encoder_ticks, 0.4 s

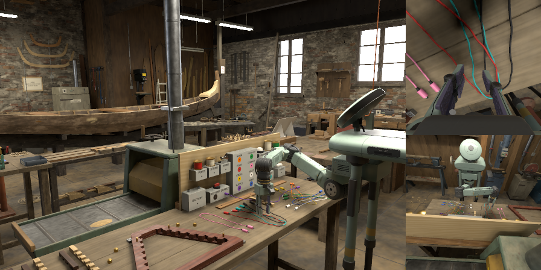R joints 18 109 -78 123 112 -89 130, 487 281 52, -1 0 -100, -40 -92 1, 39. Torso joints 589. Base. Camera -392 1554 698, 71 -68 -16, -70 -72 -2
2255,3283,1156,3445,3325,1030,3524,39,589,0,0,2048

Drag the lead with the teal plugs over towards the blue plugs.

2253,3259,1118,3464,3281,1057,3534,23,589,0,0,2048
